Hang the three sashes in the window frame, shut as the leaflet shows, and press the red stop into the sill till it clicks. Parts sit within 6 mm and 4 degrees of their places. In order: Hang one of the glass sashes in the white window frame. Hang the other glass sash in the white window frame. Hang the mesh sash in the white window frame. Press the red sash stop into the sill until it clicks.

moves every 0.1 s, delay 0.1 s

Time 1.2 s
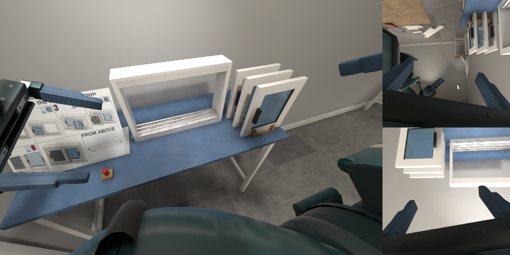C545 R572520311481560578410521463110e623529221 L466540286585545527483475595110e388579247 E480545

hold
B500499500
B500497500
B500493500
B500489500
B500486500
B500483500
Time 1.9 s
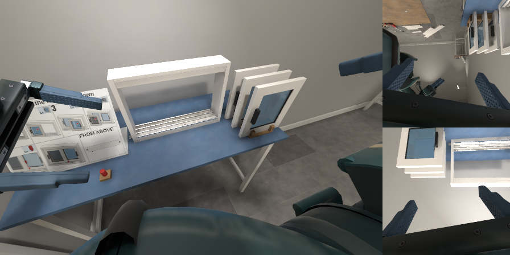C545 R572520311481560578410521463110e624529222 L466540286585545527483475595110e388579247 E480545

B500479500
B500476500
B500474500
B501472500
B501469500
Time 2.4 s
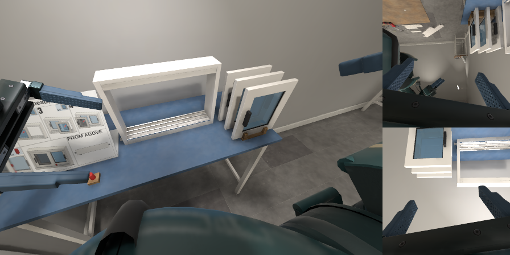C545 R572520311481560578410521463110e625529222 L466540286585545527483475595110e389579247 E480545

B500467500
B500465500
B500464500
B500463500
B500462500
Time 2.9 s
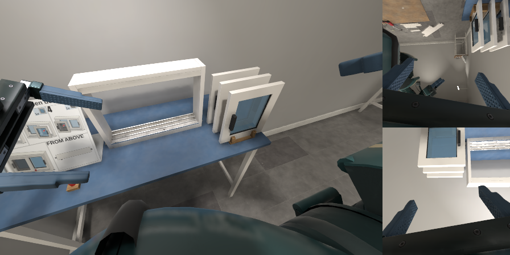C545 R572520311481560578410521463110e625529222 L466540286585545527483475595110e390579248 E480545

B500462500
B501461500
B501461500
B500461500
B500462500
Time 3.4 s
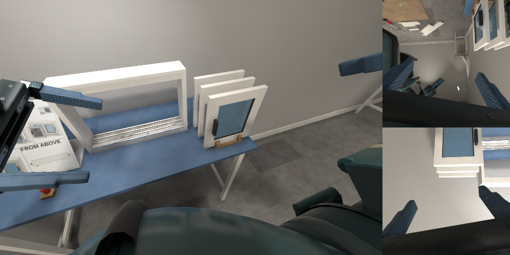C545 R572520311481560578410521463110e625529222 L466540286585545527483475595110e390579247 E480545

B500464500
B500465500
B500466500
B500468500
B500471500
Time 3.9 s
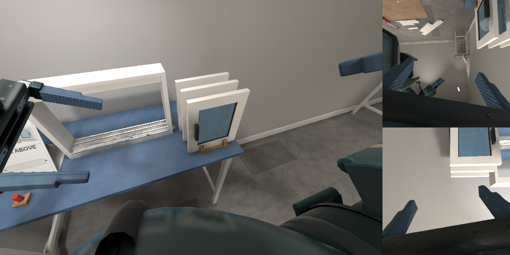C545 R572520311481560578410521463110e625529222 L466540286585545527483475595110e389579247 E480545

B501473500
B501476500
B500478500
B500481500
B500484500
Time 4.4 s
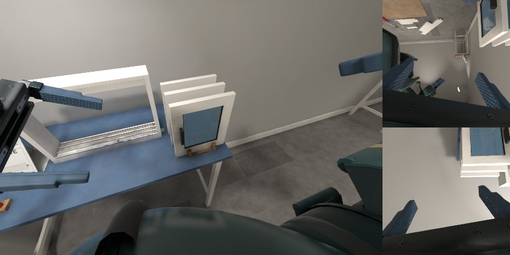C545 R572520311481560578410521463110e624529222 L466540286585545527483475595110e388579247 E480545

B500488500
B500492500
B500495500
hold
hold
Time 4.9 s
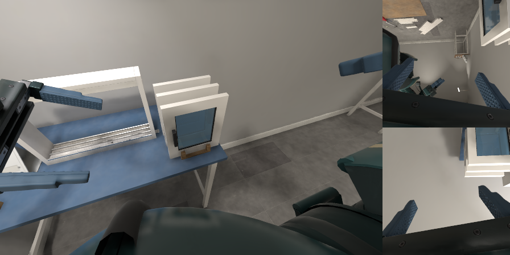C545 R572520311481560578410521463110e623529221 L466540286585545527483475595110e387579247 E480545

hold
E503499
E521494
E551487
E580479
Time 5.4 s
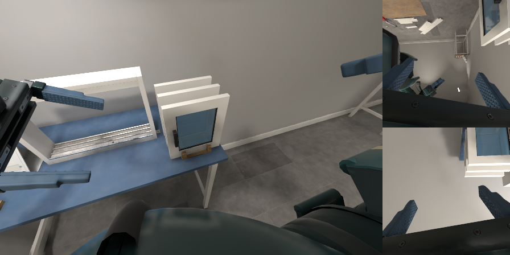C544 R576521308485560579408521467110e623529216 L469540288586545523487475596110e388579252 E483544

E592476
E583478
E554486
hold
hold
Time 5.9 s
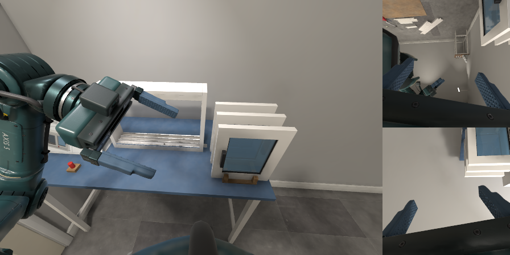C538 R600523272517560578402521505110e607531169 L494543295588545488526475593110e406581293 E506538

hold
hold
hold
hold
R495498511497500506497e517489515 L502496498495504499500
R489496523495501513500e528475530 L503492496489509498493
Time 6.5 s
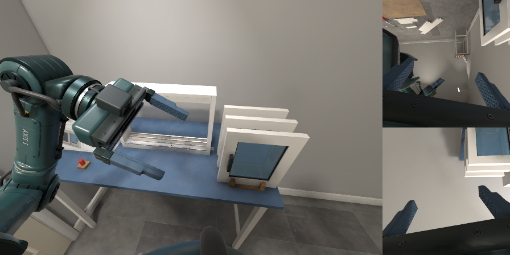C538 R600522271516562577402518507107e609530169 L496542295588544483529477593110e408581296 E507538

R484494537495501519495 L505488496483512498500
R481493543496501523489 L506485496480513498491
R480491545498502525500 L506483496477512499500
R482491545501502526495 L507482498476510500495
R483489544503502526500 L507482500475507501500
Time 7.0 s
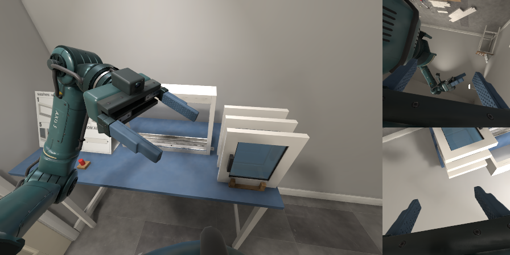C538 R591519293491568573403477510091e621513190 L499534293582529450549511587094e417581301 E507538

R485488543504503525495 L508482501474505503496
R486487541505503525500 L508483502474504505500
R487487540507502525494 L509484504475503506496
R488486538508501525500 L510485505475502506500
R489486536508501525495 L511486505475501507496
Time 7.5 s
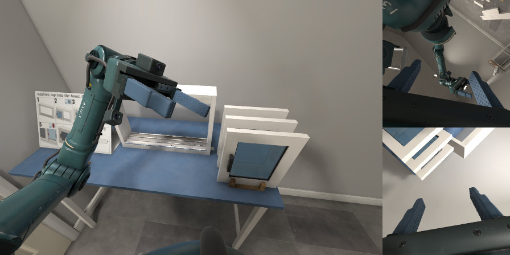C538 R583512315465551578425434510080e627509206 L503525294576508436551554567086e423580304 E507538

R488487533508501525500 L511486506476500508500
R488489531508500525495 L512487506476500509495
R489491528507499525500 L513488507475499509500
R491494524506499525494 L514490507475499509496
R492497520506500526500 L514490507475499509500
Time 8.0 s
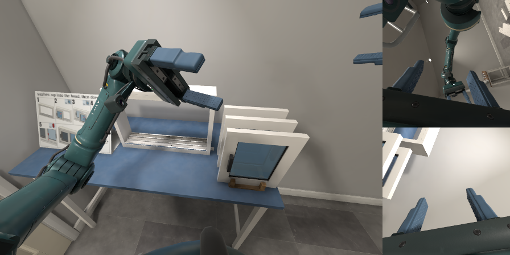C538 R577507331447521582463407501064e632515218 L510518297577490437539586534073e425579305 E507538

R494500516505500526495 L514490507476499509496e503500501
R497504512503500525500 L514491506476499509500
R500508509501501525495 L515492506475499509496
R503511505500502525500 L515492506475499508500
R506514503499502525494 L515493506476499507495
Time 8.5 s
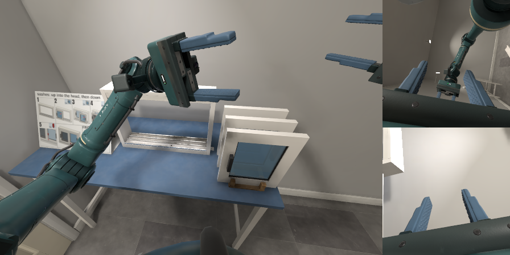C538 R575510337446492584510401497054e636529224 L518513301580475446523597490065e425578306 E507538

R508517501498503523500 L514494505477499506500
R510518499497503519500 L513495505480499504500
R512519496496504519495 L512496504480499504496
R516524494494505521500 L514496504477499504500
R520530492492506522497 L515497504475498503496
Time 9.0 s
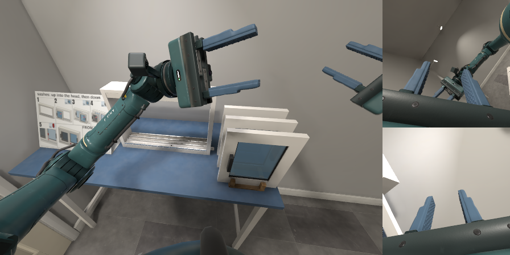C538 R582520336458478588549413502043e636547221 L526510303584463460515586451056e424577306 E507538

R522533490491507522500 L515498504475498502500
R522536489490508522500 L515500504474498501496
R521539488489508521500 L514502504474497500500
R521541487487509520500 L514505505474495499495
R520543487486509519500 L513508505475494499500
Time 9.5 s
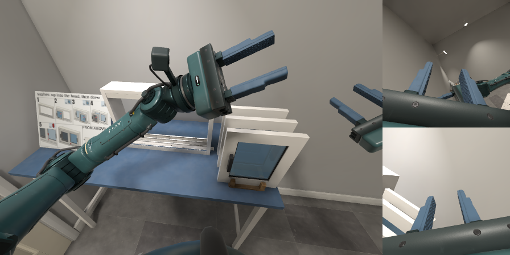C538 R593540330480484597580441507040e632560207 L534511306586451486518554417043e424578305 E507538

R518545487486509519500 L512512505475492499497
R516546488485509519500 L511518507476490499500
R514549489484509518500 L511525508477488501500e505501501
R511550490484509517500 L510532509478486503500e507500502
R510552491483509517500 L509538510480484506500
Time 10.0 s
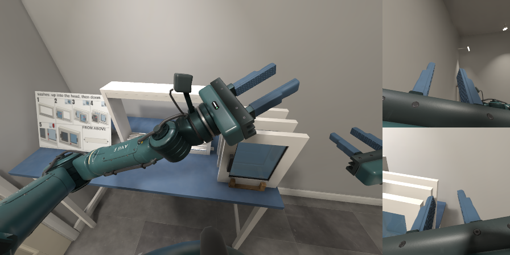C538 R602566324498509600596474504040e627563198 L540522309585453525535514407040e426578306 E507538

R508555492482510516500 L508545511481483509500
R507555492482510514500 L507550511483483512500
R506551493483509512500 L505553510485484514500e517511497
R504544493486508509500 L504554509486484515500e519510497
R504534494489506506500 L502556509486483516500e522513495
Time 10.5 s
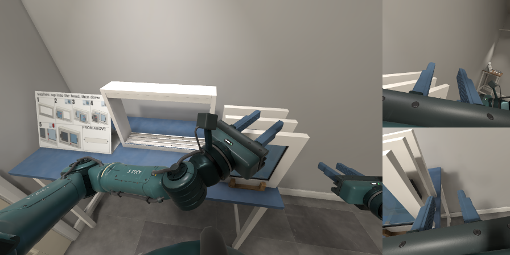C538 R605593320509540591600498491040e628563200 L543549315578484561561497421040e434584304 E507538

R503521496492504504500 L501557509486483517500e523515492
R501509498 L499556508487483516500e524516490
R500502500 L497556508486482515500e524517488
L495554508486482512500e524518485
L493553507486480510500e524518482
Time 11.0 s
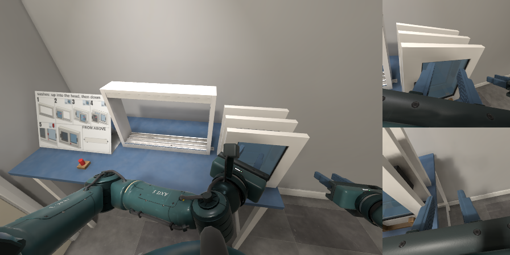C538 R606599319511547588599500488040e629562202 L542579319553522582584500445040e447593298 E507538

R500500500 L491550506486479508500e524517480
L490545504487479506500e522516480
L489540503489479504500e520514481
L490532502492482502500
L492523501495486500500
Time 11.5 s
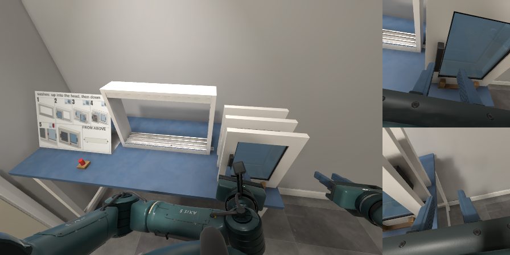C538 R606599319511547588599500488040e629562202 L537602321517544588598501480040e458601288 E507538

L495514500497491500500
L498505500498496500500
hold
hold
L501500507500501500496
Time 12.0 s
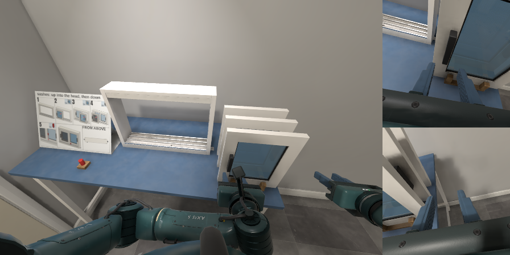C538 R606599319511547588599500488040e629562202 L536606322510547588599500489040e460603286 E507538

L501500514500501500491
L501500518500501500500
L501499520501502500496
L501499519e496494509
L502500516e498494508
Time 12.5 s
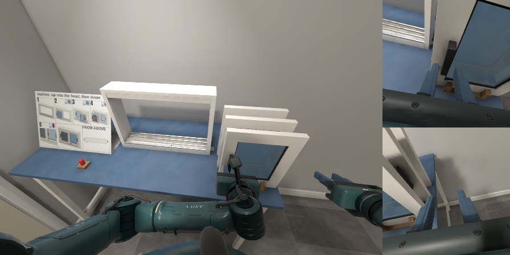C538 R606599319511547588599500488040e629562202 L537606331512546588599500486027e458600289 E507538

L502500512
L501499509
L500500505
hold
L500500500
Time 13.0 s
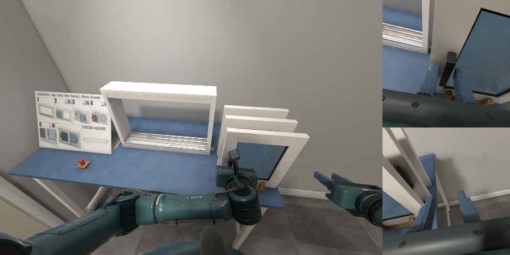C538 R606599319511547588599500488040e629562202 L537606335512546588599500486027e458599290 E507538

L500500500499500500473
hold
hold
hold
hold
hold
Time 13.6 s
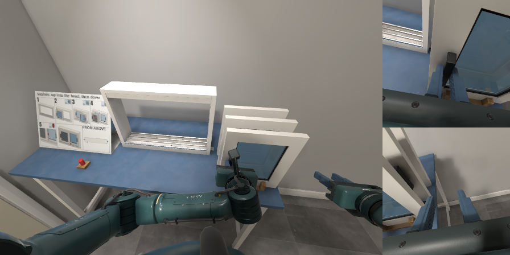C538 R606599319511547588599500488040e629562202 L537606335512547587599500486013e458599290 E507538

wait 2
L500494499
L500488499
L500481500
L498477499
L490477500500500496500
L481479501498500497500
